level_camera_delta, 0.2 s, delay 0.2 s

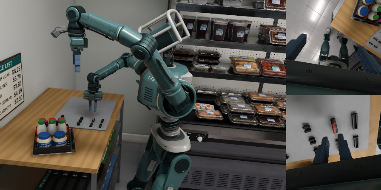R -262 758 1714, 0 100 0, 100 0 -5, 20. L -254 330 1191, 0 100 0, -28 0 96, 110. Base. Camera 850, 3 35 94, 100 -7 0

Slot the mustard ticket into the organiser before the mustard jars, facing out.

R504541504500500500480 L500500500 B500500500
